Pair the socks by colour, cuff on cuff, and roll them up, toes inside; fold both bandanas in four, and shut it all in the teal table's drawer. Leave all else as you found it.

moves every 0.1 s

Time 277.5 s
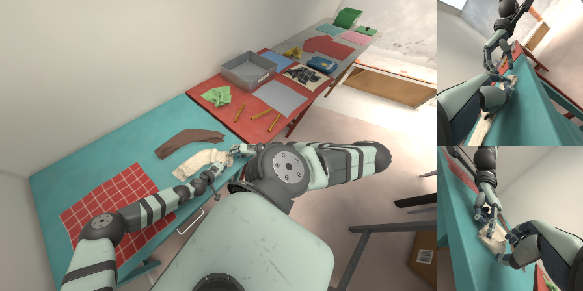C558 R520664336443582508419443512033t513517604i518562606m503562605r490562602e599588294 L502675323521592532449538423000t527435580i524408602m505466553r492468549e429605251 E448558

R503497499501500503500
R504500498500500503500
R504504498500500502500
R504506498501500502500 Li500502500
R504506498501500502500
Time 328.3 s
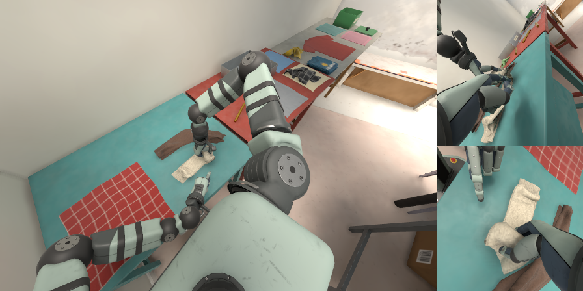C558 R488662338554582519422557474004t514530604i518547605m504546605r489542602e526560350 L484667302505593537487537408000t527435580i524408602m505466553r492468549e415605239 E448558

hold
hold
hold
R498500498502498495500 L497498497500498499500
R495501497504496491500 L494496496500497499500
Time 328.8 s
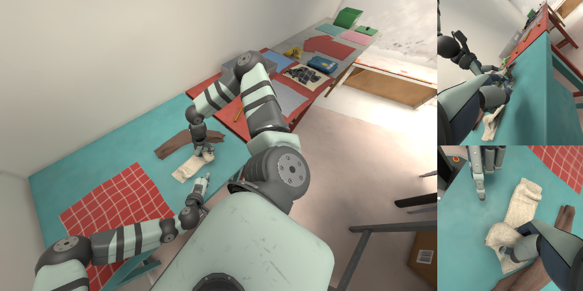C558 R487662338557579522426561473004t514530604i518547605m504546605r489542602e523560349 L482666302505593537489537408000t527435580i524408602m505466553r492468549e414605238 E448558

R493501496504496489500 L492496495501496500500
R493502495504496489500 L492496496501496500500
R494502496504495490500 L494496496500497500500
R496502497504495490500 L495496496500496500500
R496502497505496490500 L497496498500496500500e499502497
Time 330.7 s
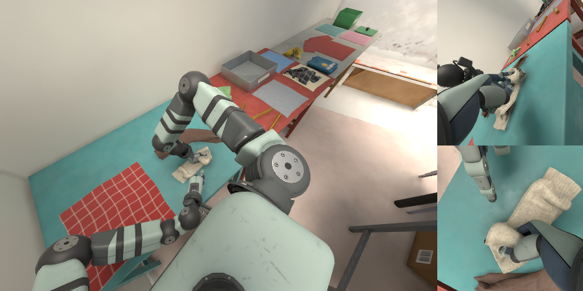C558 R483666337576546546461589476004t514530604i518547605m503546605r489542602e485566336 L478662303499593538503538407000t527435580i524408602m505466553r492468549e415605239 E448558

hold
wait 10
L502499509
L504499519501500501500
L504499522
L504498523
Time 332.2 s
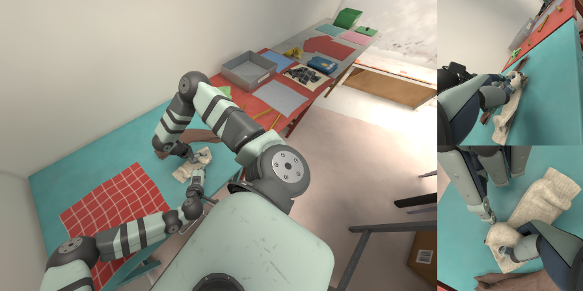C558 R483666337576546546461589476004t514530604i518547605m503546605r489542602e485566336 L479662310499592538503538408000t527435580i524408602m505466553r492468549e417608239 E448558

L502499522500501500500
L502500520
L502504512
L502508504
L501509500e504505500
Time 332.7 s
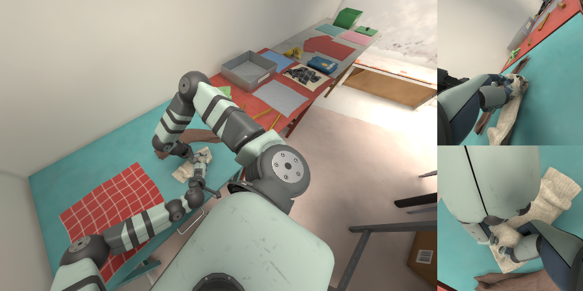C558 R483666337576546546461589476004t514530604i518547605m503546605r489542602e485566336 L480664318499593537503537407000t527435580i524408602m505466553r492468549e420611239 E448558

L500509500e504505499
L500510500e504504500
L500510500
hold
hold
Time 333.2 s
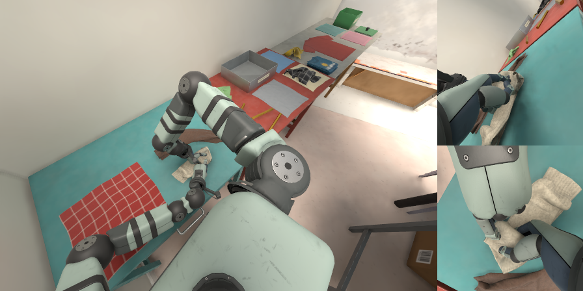C558 R483666337576546546461589476004t514530604i518547605m503546605r489542602e485566336 L480669319499593538503538407000t527435580i524408602m505466553r492468549e422613239 E448558

L501500498
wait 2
L500499499
hold
R500497498t499503499i500502500m500504501r499508502 L500501499
R500495498500500501500t499486501i500517501m500518501r499523502 L500504498
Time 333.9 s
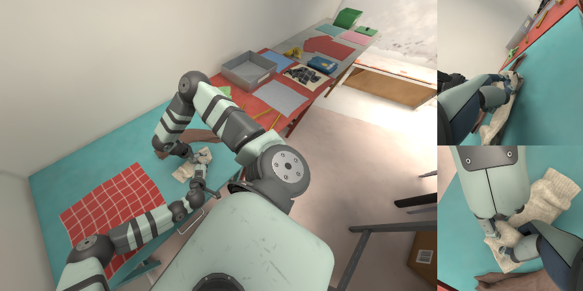C558 R483666337576546546461589476006t514530604i518549605m503548606r489545603e485565336 L480669319499593538502538407000t527435580i525407602m505466553r492468549e422613239 E448558

R500494498499501502500t499474500i500524500m500528500r498532500 L501505498500499500500
R499495498499501502500t499472500i500526499r501523499 L501504499
R498496497499500502500t499482500i500516499m500519499 L500503499
R496498495499500502500m500517499r502509499
R496499495499500502500t500498500i500505500m500516499r501508499 L499501499
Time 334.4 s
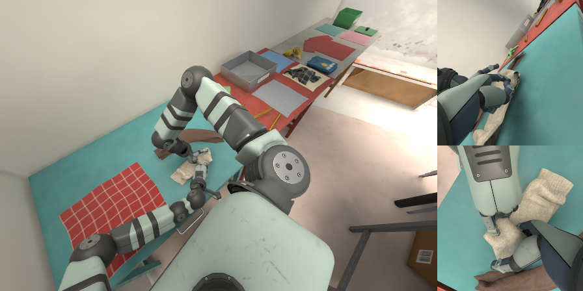C558 R481663336575550544457587475057t512503605i518574605m503571605r489574603e486563337 L480671319498593538503538407000t527435580i525407602m505466553r492468549e423614240 E448558

R496499495499500502500i500505500m500515499r501505499 L499501499
R496499495499500502500 L500502499
R496499494498500501500m500512499
R496499494498500501500 L501501499
R496498495499500502500r499499500 L500501499
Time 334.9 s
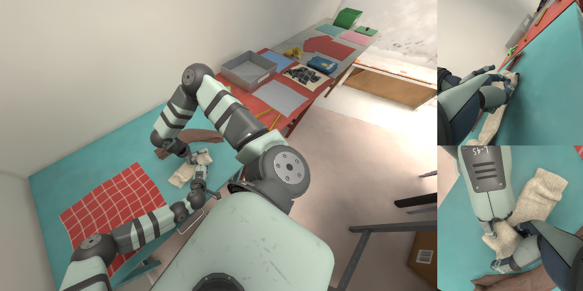C558 R479662334573553543454585473063t513503605i518577605m503578604r490577602e487561337 L480672319498593538503538407000t527435580i525407602m505466553r492468549e423614240 E448558

R496498495499500502500
R497498495498500502500i500499500
R497498495498500503500i500498500m501503500e506500504
R497498495498500503500m501501501e507501505
R497498495498500503500m500499501
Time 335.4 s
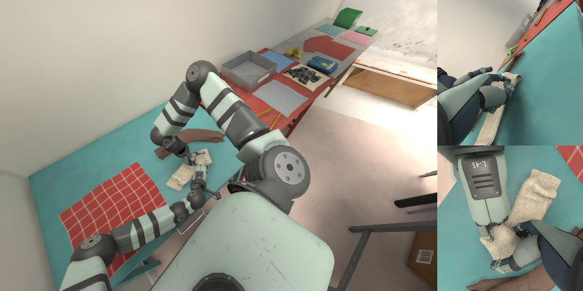C558 R477661332570559541449581470064t513503605i518576605m504583605r489576602e490560339 L480672319498593538503538407000t527435580i525407602m505466553r492468549e423614240 E448558

R497497495498500503500m500498501
R496497495498500503500m500497501
R496497495498500503500m500495500
R497497496499500503500m500495500
hold
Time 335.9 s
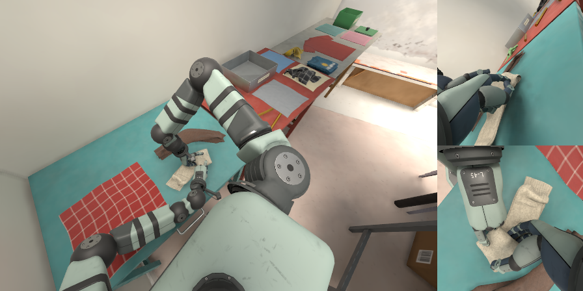C558 R476661330566564539445577468061t513503605i518576605m504577605r489576602e492559340 L480672319498593538503538407000t527435580i525407602m505466553r492468549e423614240 E448558

hold
hold
hold
R498496497r500499500 L501494497
R496493495t500503500i500496500m500496500r500495500 L503487495
R495492494t500504500i500495500m500495500r500494500 L503485495
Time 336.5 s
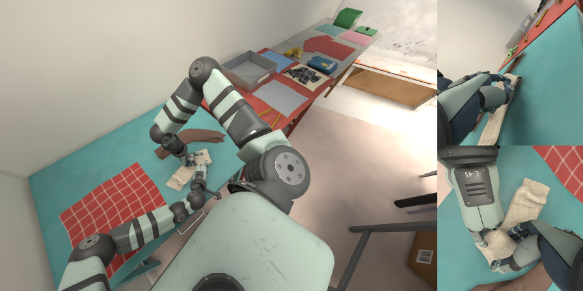C558 R474659329566564539445577468060t513503605i518575605m504575605r489575602e492558339 L481670318499593538503538407000t527435580i525407602m505466553r492468549e422613240 E448558

R495493495499500501500t500504500i500495500m500495500r500494500 L502486494
R499494498497499505500t500504500i500495500m500495500r500495500 L501491489
R504495501495497509500t500504500i500495500m500495500r500496500 L500495484500501500500e493498494
R506495502493497510500t500504500 L499497483500502500500
R506495502493497511500t500504500 L499499482
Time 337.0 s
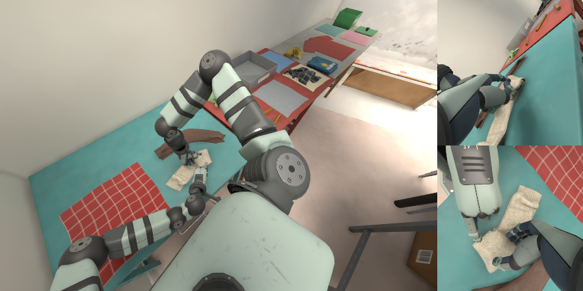C558 R474657329558573536438568461046t513509605i518568605m504568605r489568602e501556343 L481666312499593538502538407000t527435580i525407602m505466553r492468549e419611238 E448558

R505495502493497511500t500503500i500498500 L499499481500501500500
R505495502493497510500t499500500i500499500 L499498481500501500500
R505495502493497510500t500502500i500499500m500499500 L498498482499501500500
R506496502493497511500t500501500i500501500 L498498482
R507499504492498512500 L498499484500501500500
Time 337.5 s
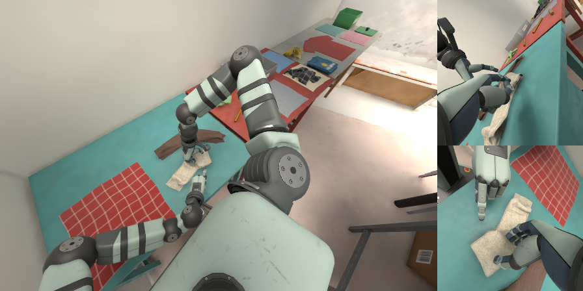C558 R476655330539588528429548449042t513512605i518566605m504566605r489567602e522556349 L480665303500593537500537407000t527435580i525407602m505466553r492468549e416607239 E448558

R509502505492499513500m499500500 L497500487500502500500e496496499
R510503506491500513500 L497501489e496498497
R510503506491500513500 L496501488500501500500e497497499
R509504506491500512500 L496501488e497496500
R509504506491500512500 L497501488500501500500e497496500
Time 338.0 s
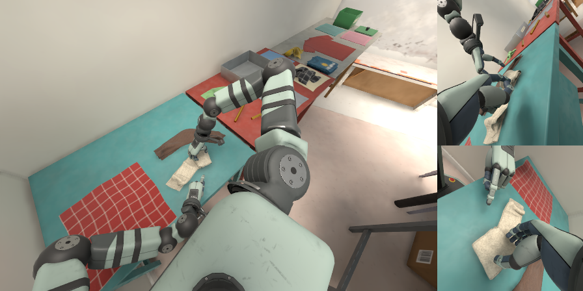C558 R480657333516598512421520442042t513512605i518567605m503566605r489567602e545565348 L478665297501593537498537407000t527435580i525407602m505466553r492468549e414604239 E448558

R510504505491500513500 L497500488500501500500e498498499
R510504505491500513500 L496500489500501501500
R509504506491500513500 L497501488500501500500
R509504506491500513500 L497501488500501500500
R510504505490500512500 L496501488500501500500
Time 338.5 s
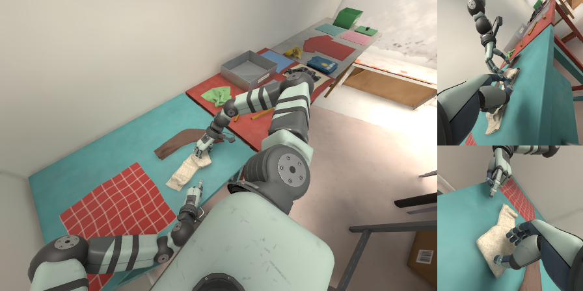C558 R483660336494600496419492441042t513512605i518567605m503566605r489567602e560572344 L476666292501593537496537407000t527435580i525407602m505466553r492468549e413603239 E448558

R509504505491500512500 L497500489500501500500
R507506504493500511500 L498500493
R504508501494500509500
R503508500494500508500 L500500498
R503508501494500508500
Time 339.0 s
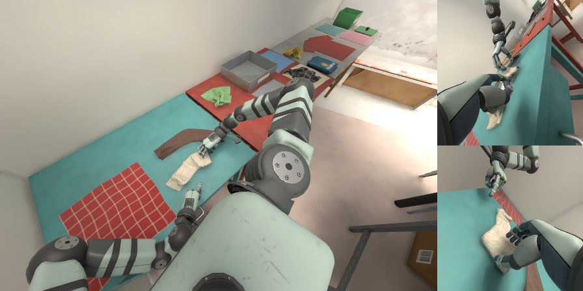C558 R486663338474595481423467445042t513512605i518567605m503566605r489567602e561576343 L475666289502593537495537407000t527435580i525407602m505466553r492468549e412602238 E448558

R503508501495500508500
R502507500495500507500
R501504499497500504500
R501501498499500502500
hold
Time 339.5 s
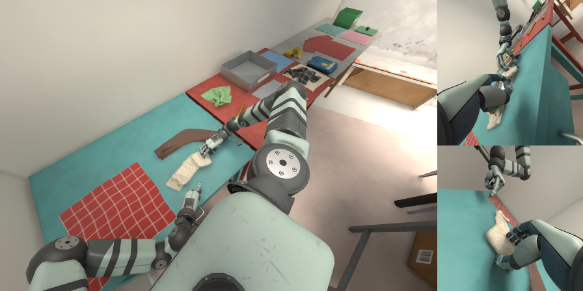C558 R487667338463589473428454448042t513512605i518567605m503566605r489567602e558579345 L475666289502593537495537407000t527435580i525407602m505466553r492468549e412603238 E448558

hold
R500499499
hold
hold
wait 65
R498500498505500493500
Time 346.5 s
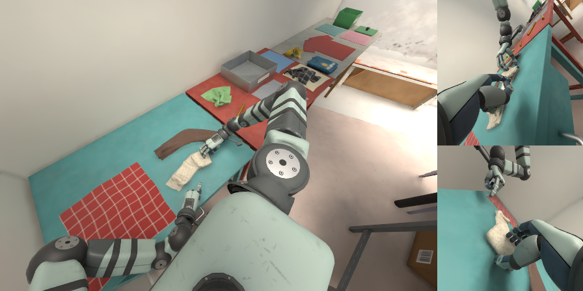C558 R487667338464590474427455448042t513512605i518567605m503566605r489567602e558579345 L475666289502593537495537407000t527435580i525407602m505466553r492468549e412603238 E448558

R497502498509500487500
R498502498508500489500
R499502498506500493500
R500501498504500494500
R500501498503500495500
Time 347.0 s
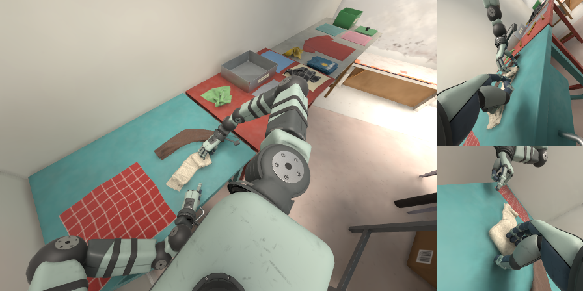C558 R487669338480597485421475443042t513512605i518567605m503566605r489567602e557575345 L475666289502593537495537407000t527435580i525407602m505466553r492468549e412603238 E448558

R499500498502500497500
hold
hold
hold
R500499498500500502500t500503500i500496500m500496500r500497500
R499500498499500503500t500505500i500495500m500495500r500495500
